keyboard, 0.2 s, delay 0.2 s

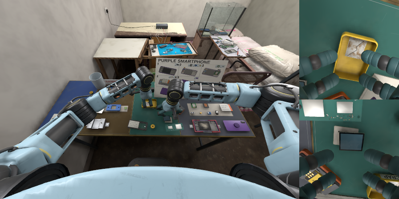R 109 539 274, 0 100 0, -99 0 -13, 35, tips 19 -26 110, 19 26 111, -19 26 111, -19 -26 111. L -24 536 356, 0 100 1, -23 -1 97, 27, tips 19 22 109, 19 -21 109, -19 -21 109, -19 21 109. Base. Head 0 55. Camera 593, 0 82 57, 100 0 0

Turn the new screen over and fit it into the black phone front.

R> x1
